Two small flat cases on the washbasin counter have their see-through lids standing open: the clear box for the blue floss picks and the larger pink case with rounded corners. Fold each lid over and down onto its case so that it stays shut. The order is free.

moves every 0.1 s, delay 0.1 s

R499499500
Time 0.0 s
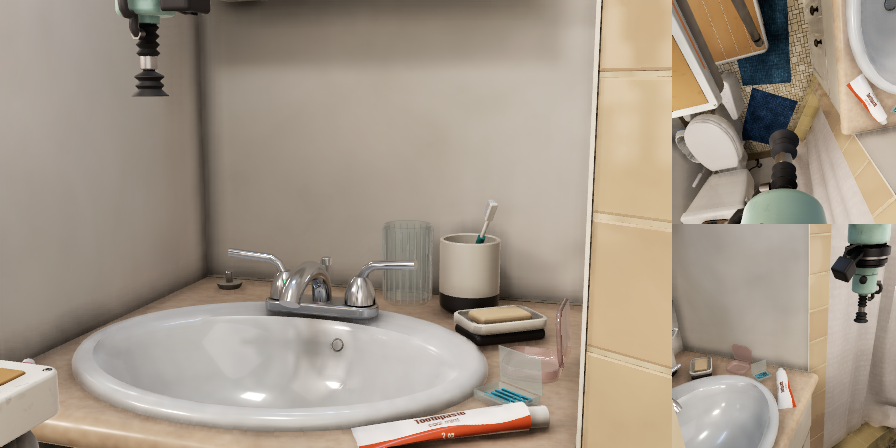C510 R466504392500600500533500594040e425395332

R503502503500502500500
R509507508501504499500
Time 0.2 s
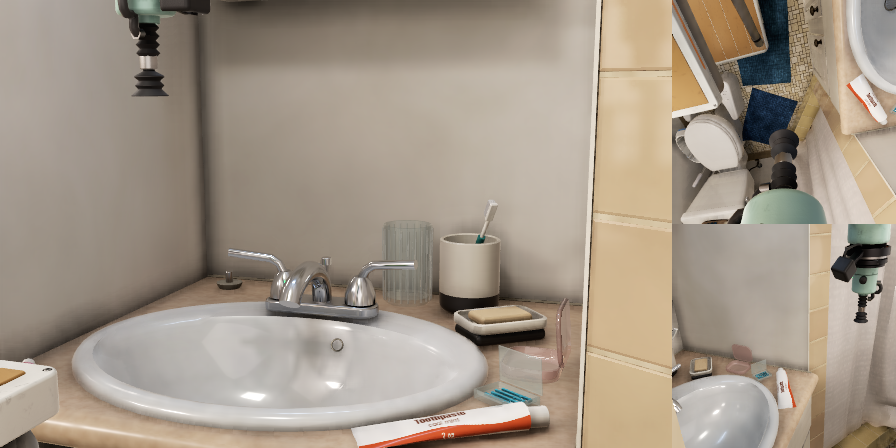C510 R467504392500600500533500594040e425395332

R518514515502508499500
R526520521503512499500
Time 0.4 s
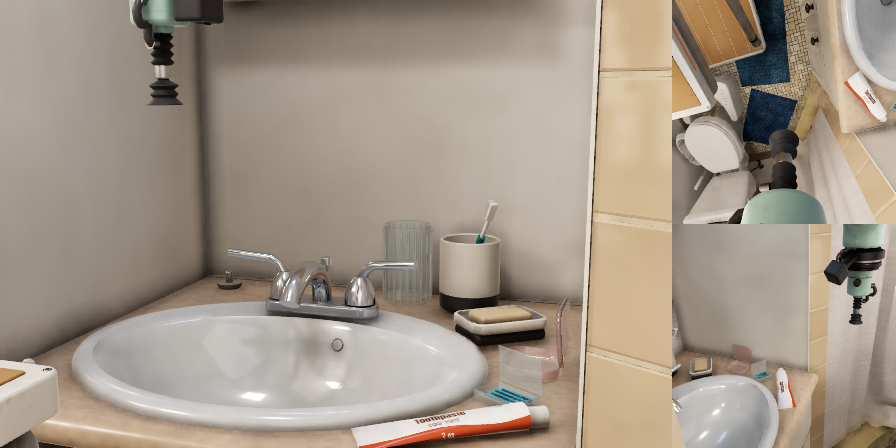C510 R470506395501600501537499593040e426396334

R532525525504514499500
R535527528504516498500
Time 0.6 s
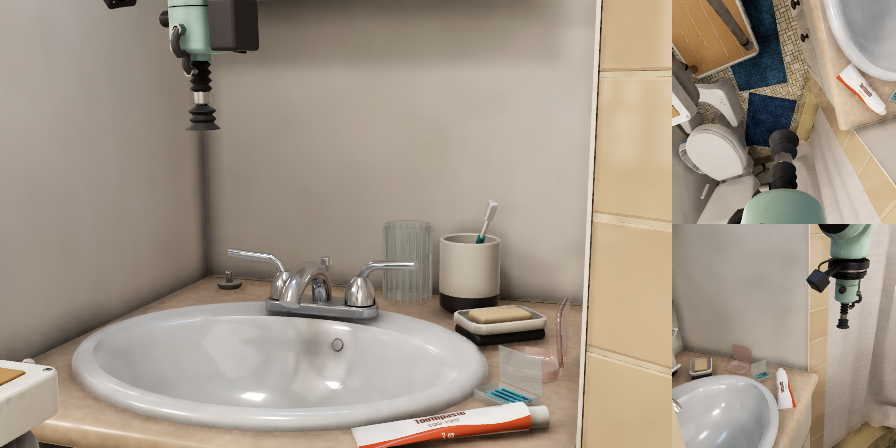C510 R476511400501600503546497589040e430399341

R536528529504517498500
R536528529505516498500
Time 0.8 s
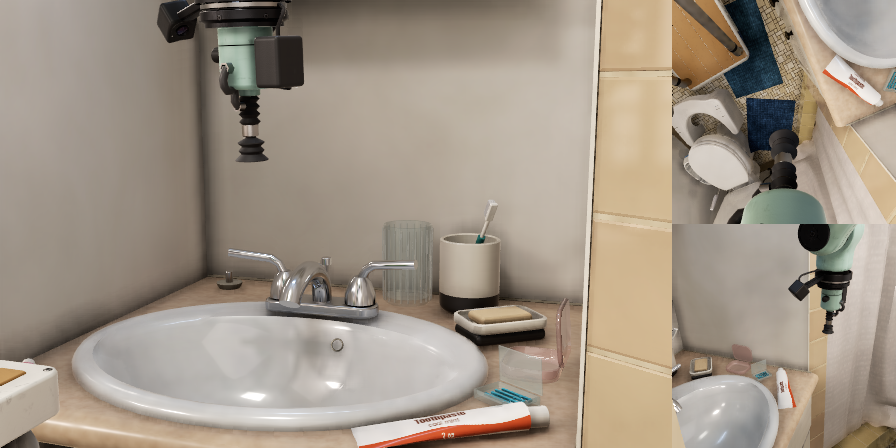C510 R484517406503600505557494582040e435404349

R537527529505516498500
R537527530505517498500
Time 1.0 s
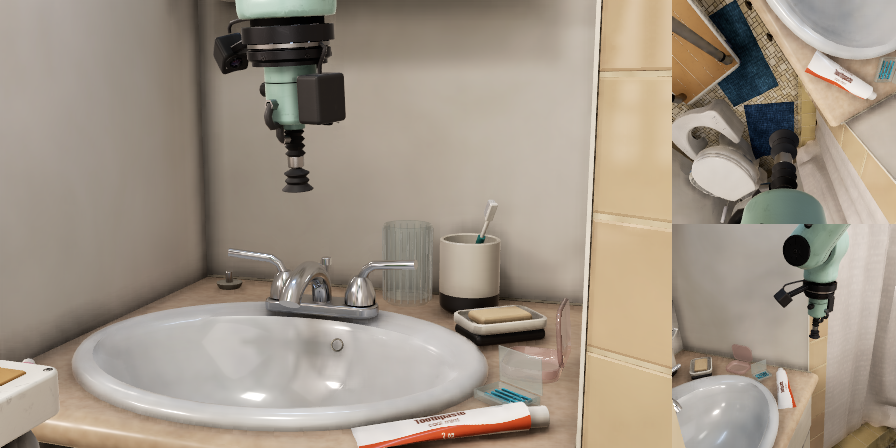C510 R493524413505600508566491574040e440411356

R537528529504517498500
R536528529504516498500
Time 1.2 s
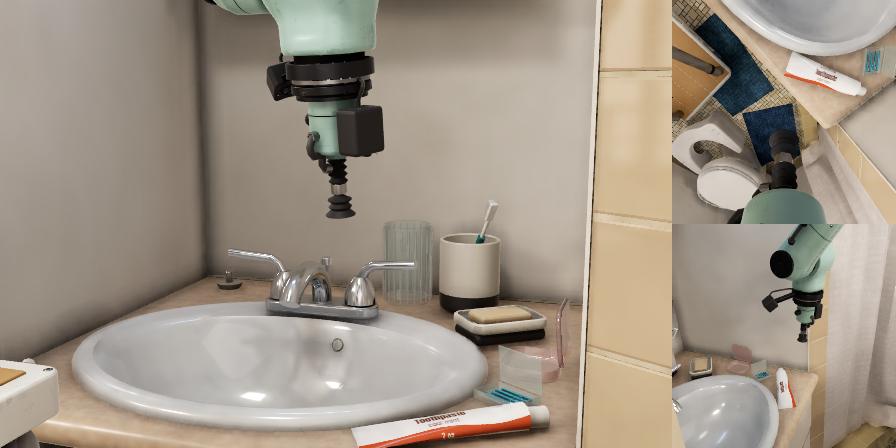C510 R501530419507599510575488564040e445418363

R536527529505516498500
R536527529505517498500
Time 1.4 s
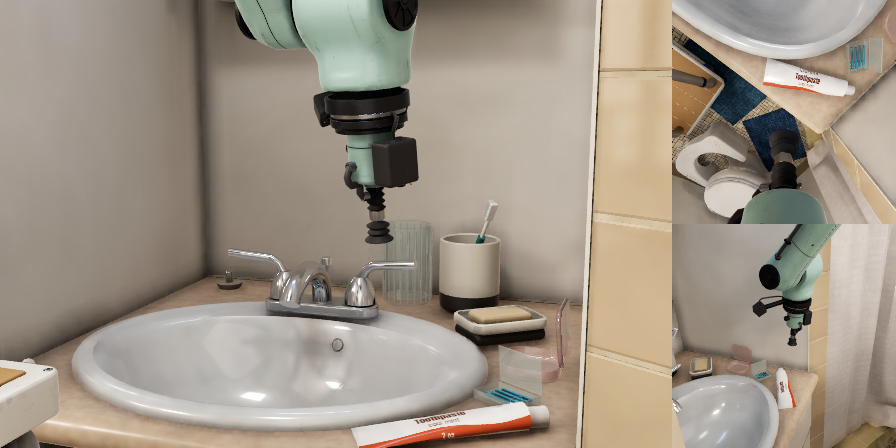C510 R509537425510599512583485555040e449426370

R536527529505517498500
R536527529505516498500
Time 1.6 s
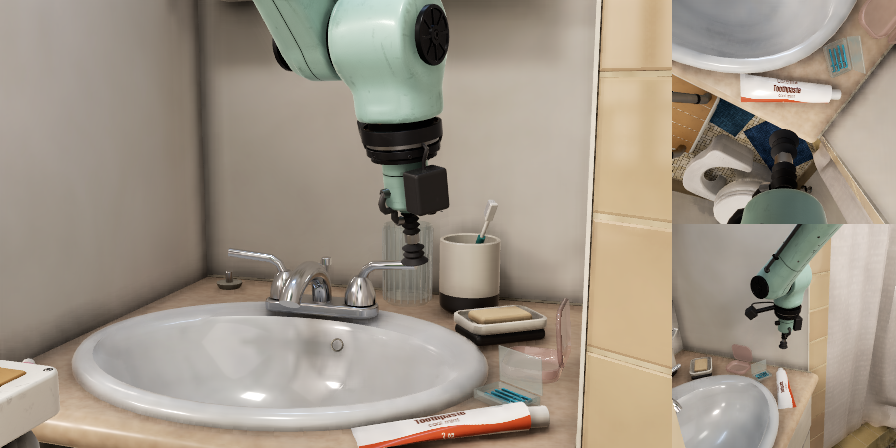C510 R518543432512598514589483543040e453435375

R536527529504516498500
R537527530504517498500
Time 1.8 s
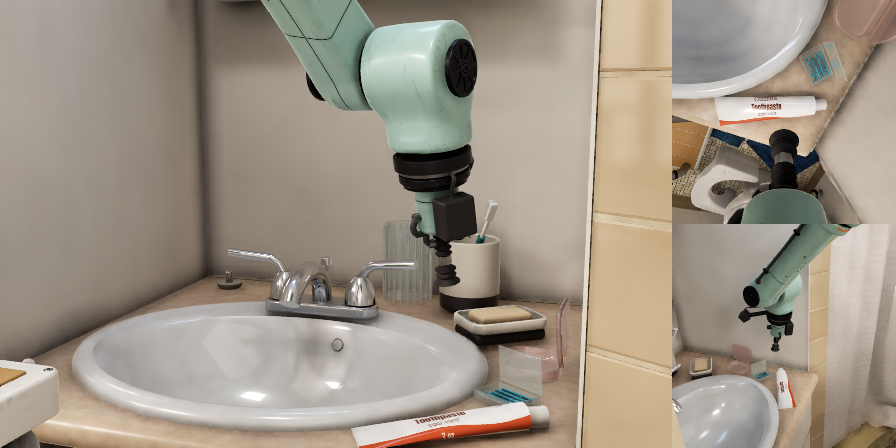C510 R526549438515598515593481531040e457446380

R535526528505516498500
R531524525504514498500
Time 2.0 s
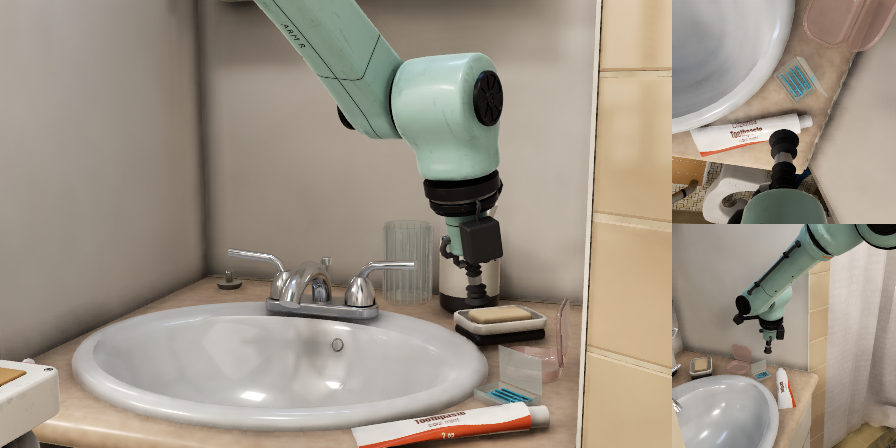C510 R534555445518597515596479519040e461458384

R524518520503511498500
R517511513503508499500
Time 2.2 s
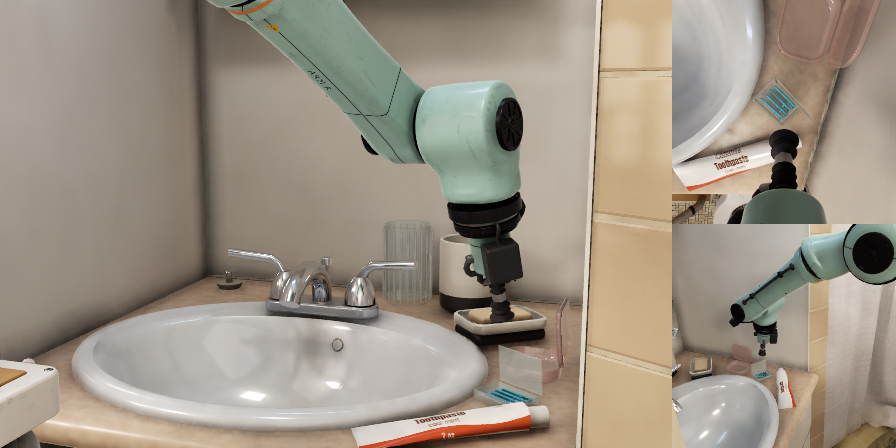C510 R541561450521597515597478509040e465471386

R509505507502505499500
hold
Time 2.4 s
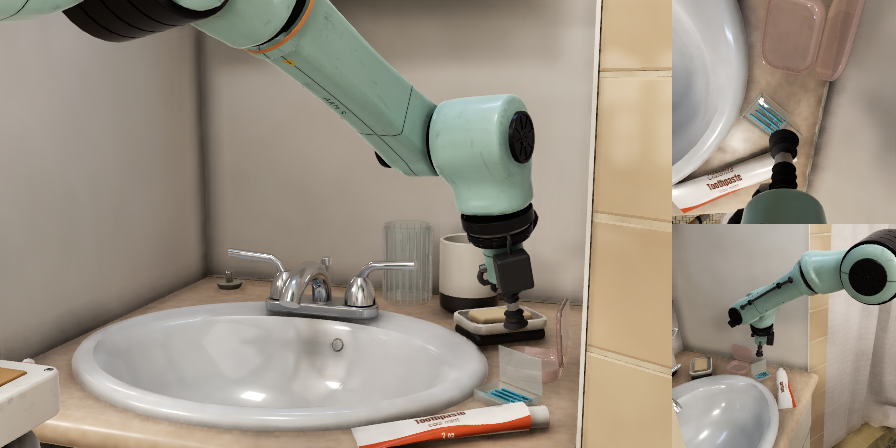C510 R544563452522596516597477503040e467480387

R499499501
hold
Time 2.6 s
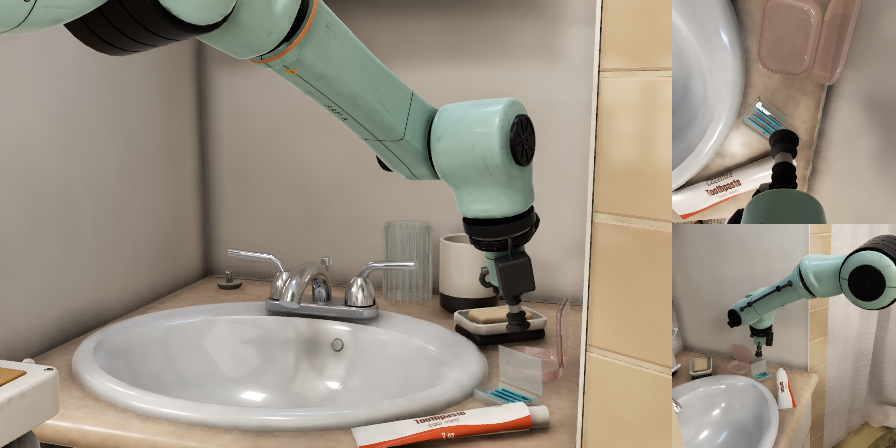C510 R545563453522596516597477502040e467483387

hold
R500503500
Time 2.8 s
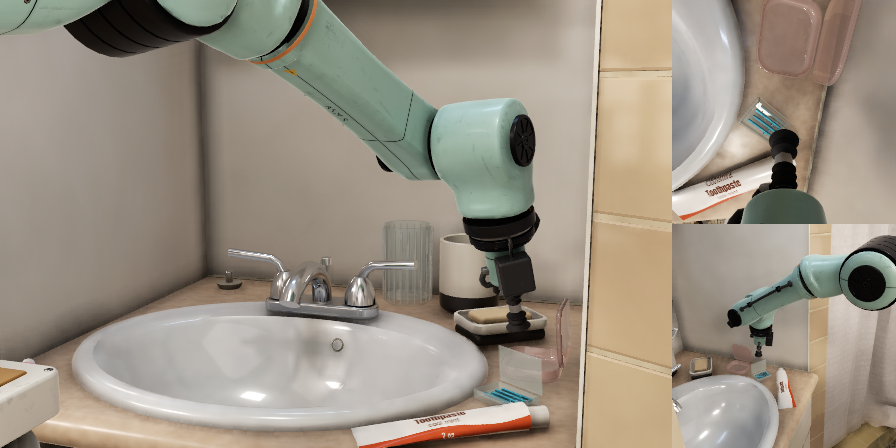C510 R545563453522596516597477502040e467483387

R501510500
R502513500
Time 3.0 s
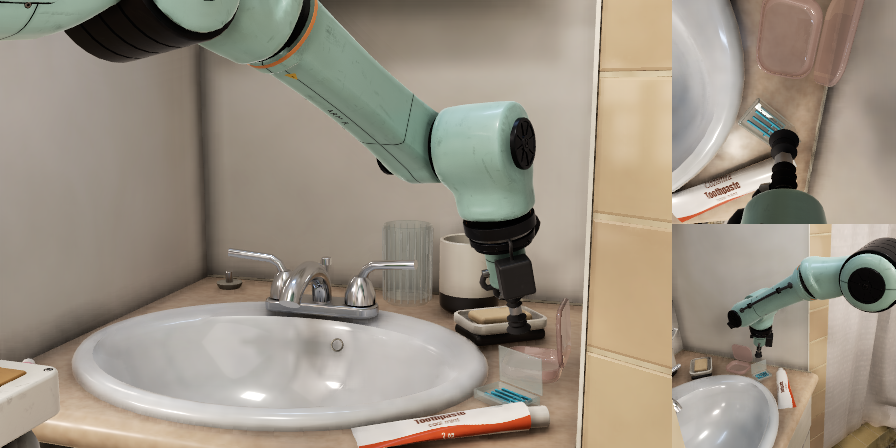C510 R545565453523596516597477502040e467484387

R502512500
R501509500500500501500
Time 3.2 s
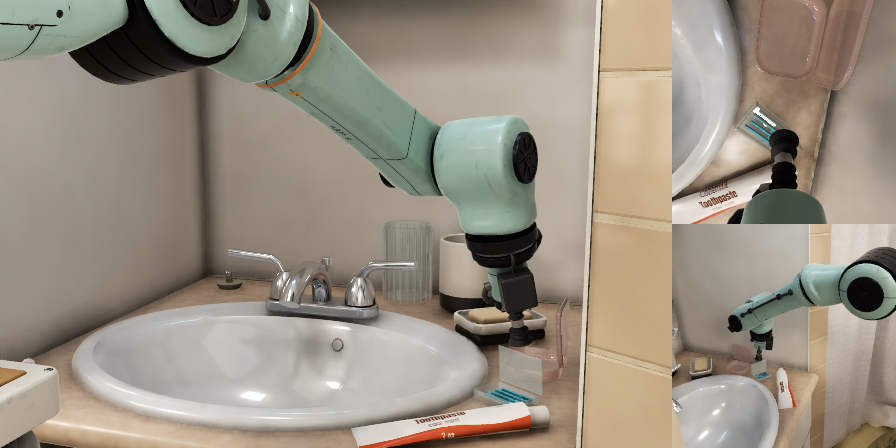C510 R546568453523596516597477502040e468487387

R499506499
R498502498
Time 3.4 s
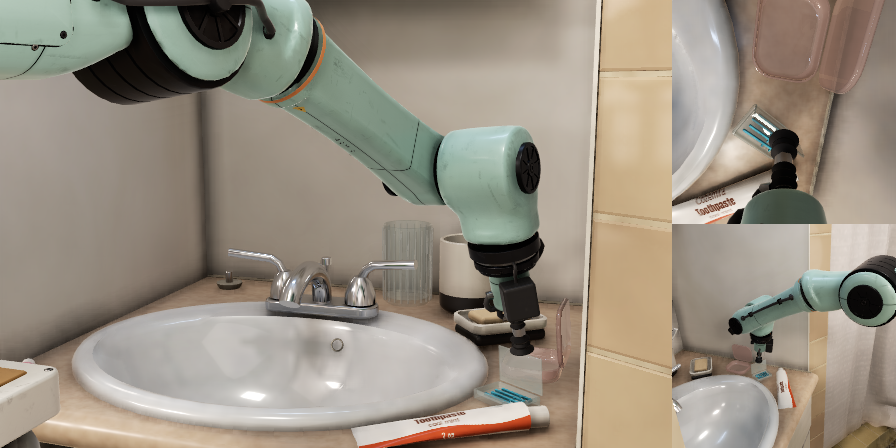C510 R546570453522596516597478502040e469491386

R496501497499500501500
R493501496498500503500
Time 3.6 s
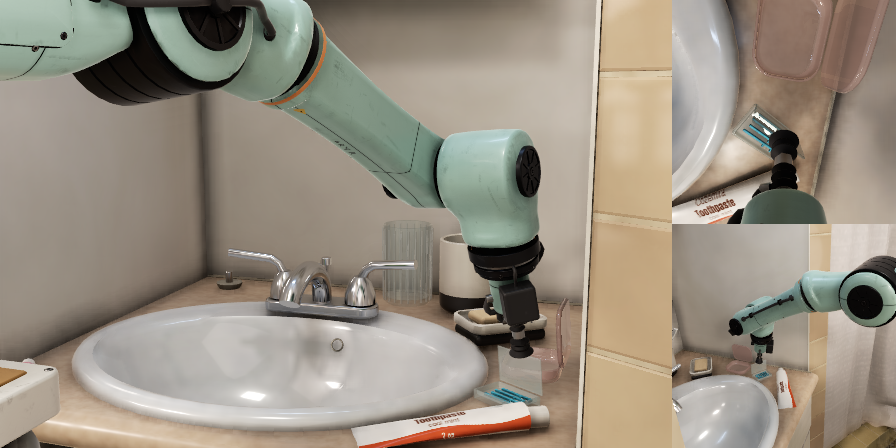C510 R546571453521596516598478502040e469491386

R491502494497500504500
R491502494497500503500
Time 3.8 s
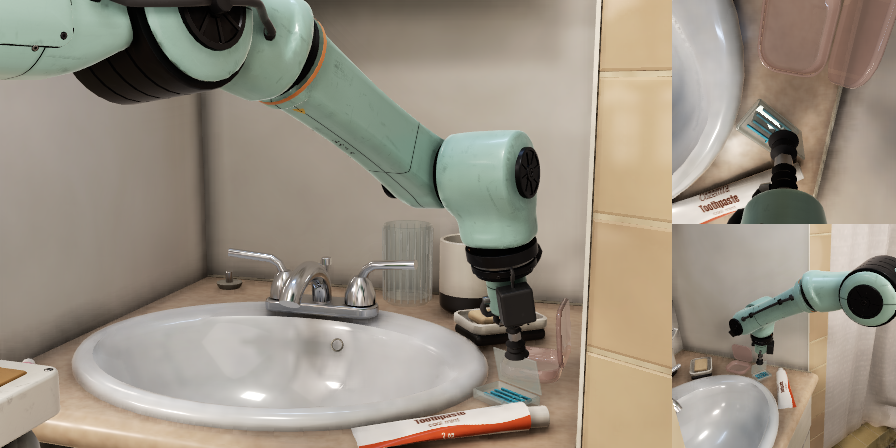C510 R544571452519597514598481503040e469491386

R492503494497500503500
R493504494498500503500
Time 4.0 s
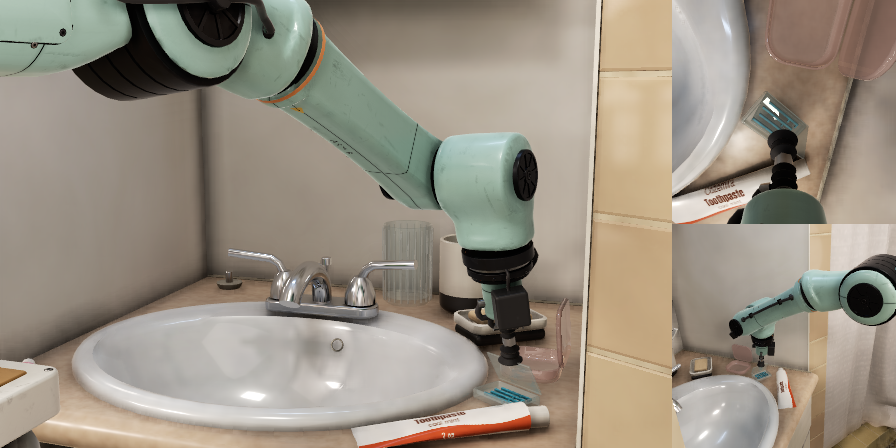C510 R542572451516598512599483503040e469490386

R493505495498500503500
R493505496498500503500
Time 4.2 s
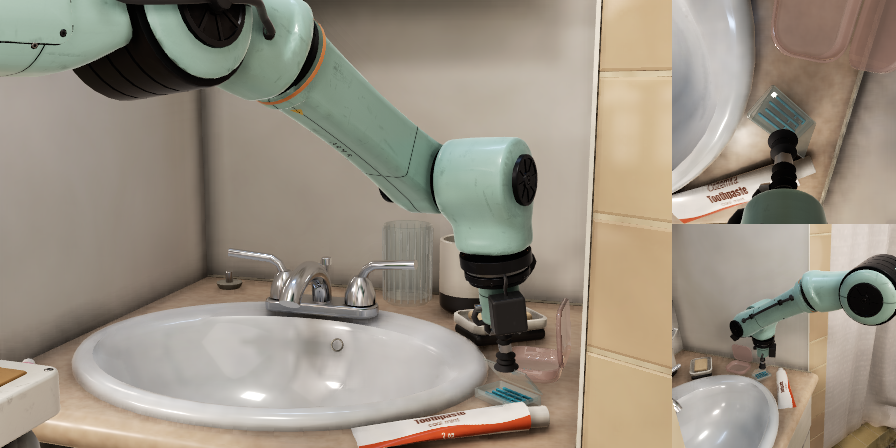C510 R541574449514598510599486503040e469490386

R494507496498501503500
R495507496
